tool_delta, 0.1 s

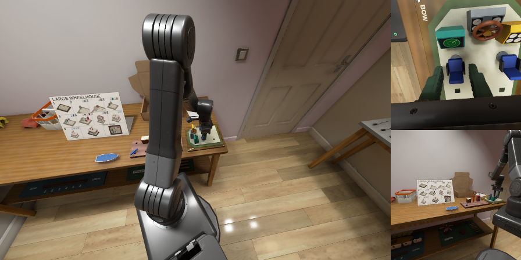R 51 639 506, 0 100 0, -17 0 99, 38. Base. Camera 716, 0 76 65, 100 0 0

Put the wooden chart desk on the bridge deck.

R520503465500500500500
